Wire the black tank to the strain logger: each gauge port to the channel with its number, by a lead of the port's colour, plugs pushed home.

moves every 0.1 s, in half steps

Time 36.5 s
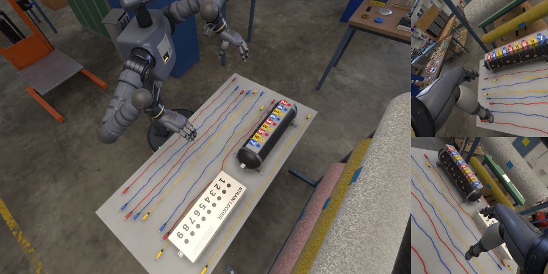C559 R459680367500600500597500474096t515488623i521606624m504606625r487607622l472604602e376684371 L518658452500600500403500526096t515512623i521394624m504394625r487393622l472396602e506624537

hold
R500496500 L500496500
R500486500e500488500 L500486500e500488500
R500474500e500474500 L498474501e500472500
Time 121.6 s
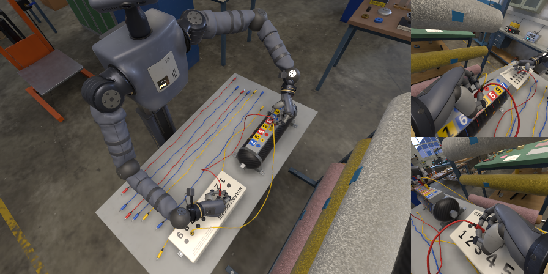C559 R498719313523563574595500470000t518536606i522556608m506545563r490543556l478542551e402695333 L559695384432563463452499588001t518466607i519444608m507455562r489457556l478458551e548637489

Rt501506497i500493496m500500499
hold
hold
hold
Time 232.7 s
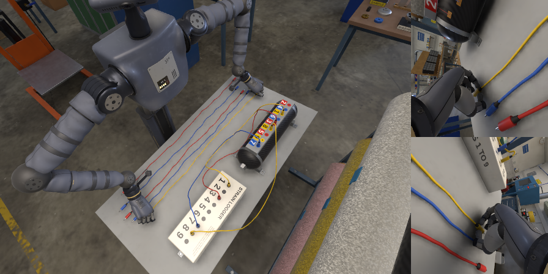C559 R410745293475591466578498437004t517533607i518561608m506543574r490540566l479539559e355640304 L561745474529591530426502567004t517467606i518439608m506456575r490460566l479461559e533630514

Rt501502500i501495500
Rt500502500i500496501 Lt500498500i500504500
Rt501500499i500499499 Lt500501499i500501499m500500499r500500499
Rt501503498i501496498m500500497r500501498l500500498 Lt500498498i500503498m500500497r500500497l500499498
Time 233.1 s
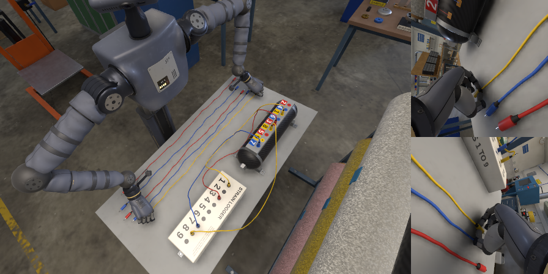C559 R410745293475591466578498437001t517534607i518557608m506543574r490540566l479539559e355640304 L561745474529591530426502567002t517466606i518442608m506457574r490460566l479461559e533630514

Rr500500497 Ll501500497
Rm500500497l501500497 Lt501497499m500500497r500500497l501499497
Rm500500497r500500497 Lt500499500i500502500m500500497r500500497l501499498
Rm500500497r500500497l501501497 Lm500500497r500500497l500499498
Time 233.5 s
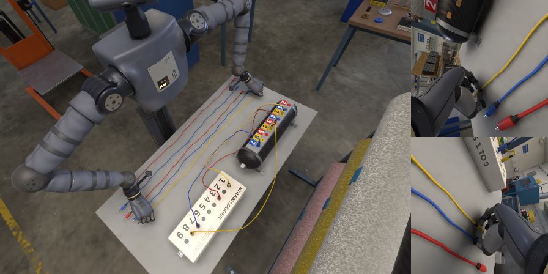C559 R410745293475591466578498437001t518534606i519557607m507543570r490540563l479539557e355640304 L561745474529591530426502567001t518466605i519442607m507456571r490460562l479460556e533630514

Rt500503499i500496499m500500497r500500497 Lm500500497r500499498
Rt500505498i500495498m500500497r500500497l500500498 Lt500498499
Rt501509496i501491496m500500497r499501498l500501498 Lt501495498i501505498
R500498500t502514493i503487493 L500498500t501491496i502509496m500500498r499499498l500500499
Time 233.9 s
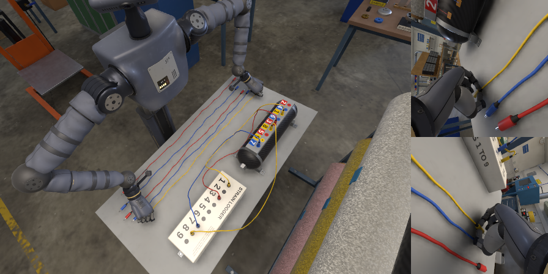C559 R410745293475591466578498437001t517534606i519557607m507544567r491540560l479540554e355640305 L561745474529591530426502567001t518466606i518442607m507456568r490459560l479460555e533630514

R505488497m500501498r500501498 L505486497t501488494i502512493m500500497l500499498
R512476489t501513494i502488494m500501498r500501498l500501498 L512472489t501489495i502511494r500499497
R520466484t501508496i502492496m500501498 L518458480t500494497i500507496m500500497l500499498
R530458480t501506498i501494497m500501498r500501498 L521446471t501496498i500505497m500499498r500499498l500499498
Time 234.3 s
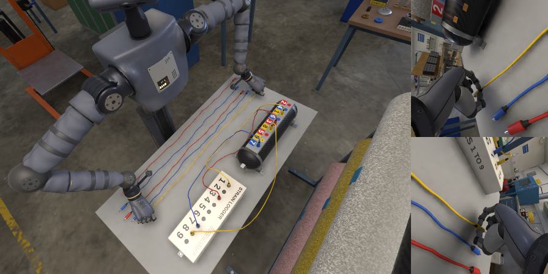C559 R413740291475591466578498437000t517536606i523556608m507545564r490541557l479541552e355637304 L563739471529591530426502567000t517465606i519443608m507456565r490458558l478459553e531627516

R537450472503500498500r500501499 L524434457498502504500r500499498
R543446468508498494500 L522426447496504508500i501505497m500499499
R546448468516496491500t501506497r499502499 L516424435493508515500t500494498i500507497
R546450471519496489500 L510424430491510518500
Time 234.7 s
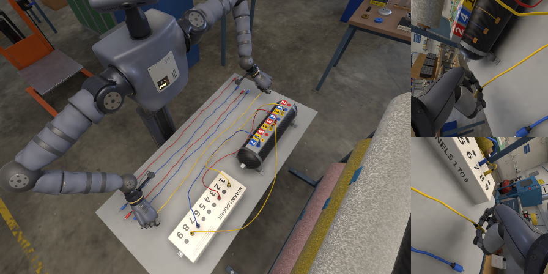C559 R421731286477593470578499438001t517535606i519557608m507545563r490542556l479542551e355628302 L567726462526593528427500569001t518465606i519443608m507455563r490457556l478458551e526621520

R544452475521496488500 L502426426487510521500
R542454476523494487500 L497430425487512523500
R540456477523494487500 L491434424487512523500
R537458480523496487500 L487438421488512525500
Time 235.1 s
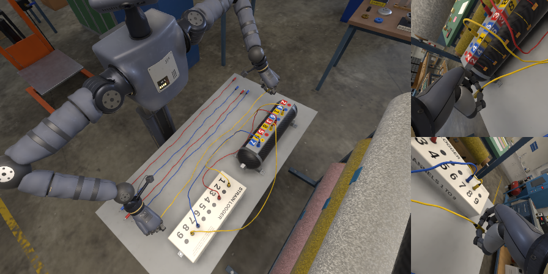C559 R432719280488598487581502441001t517535606i519557608m507545563r490543556l478542551e355620301 L566708443511598516435495575001t517466606i518443608m507455563r490457556l478458551e525619520

R536460482524496486500 L484440419488512525500
R535462484524494486500t500506497 L481442419488512525500
R534464486524494486500 L478444418486512526500
R533466485524494486500 L475446418486512526500
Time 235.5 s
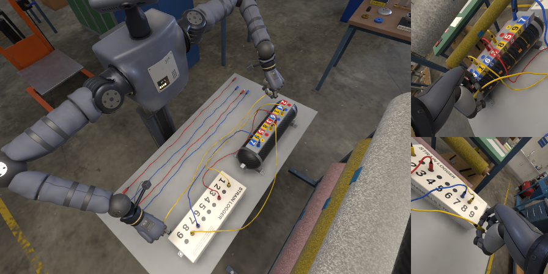C559 R439712277497600503583504445001t517535606i519557608m507545563r490543556l478542551e355617302 L562697427495600508442491581001t517466606i518443608m507455563r490457556l478458551e531622516

R531468486526494485500 L475450418486512526500
R531470489528494484500 L474452416486512529500e545510452
R532472490528494484500 L470456414486512529500
R532476490528494484500 L469460412485514527500
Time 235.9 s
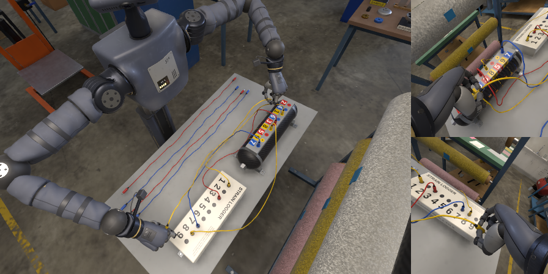C559 R447704275509597524586504450001t517535606i519557608m507545563r490543556l478542551e356621301 L555684405473596498454489588001t517466606i518443608m507455563r490457556l478458551e540625505

R530480491530494484500 L469466415484514530500
R530484491530492484500t499506497 L470470417484514530500
R530490491529492482500 L471480418484514530500
R529498492529494482500 L473490422483514531500
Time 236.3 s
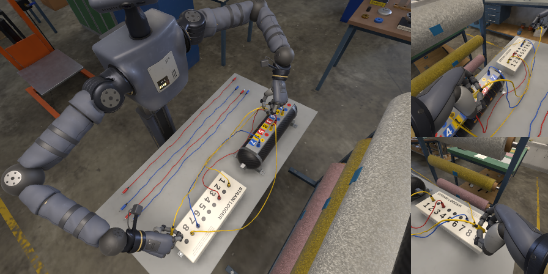C559 R455700273519587546590504456000t515535606i519557608m507545563r490543556l478542551e359632299 L547678386451587492467490594001t517466606i518443608m507455563r490457556l478458551e549629492

R526508492528494484500 L476500426483514531500
R525518490528494484500e542566493 L480510431484514530500i502507495e519536436
R525532490528492484500 L483528439484514530500e512546436
R523548491528492484500 L488546447486512529500e504558439
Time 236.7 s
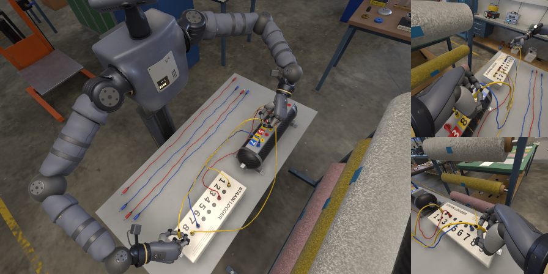C559 R460703272526572564592501461000t515536606i519557608m507545563r490543556l478542551e368647298 L542679371431572489479496598001t517466606i519443608m507455563r490457556l478458551e553637477

R519562492521496488500 L496562462489508522500e497558449
R513564494511498495500i501492495 L499566477492506513500t501493497i501508495
R506554498504498499500t502507496i501491494 L500556490t501491496i501509494
R502540499t502506497i501492495 L499542498t501490495i501510493
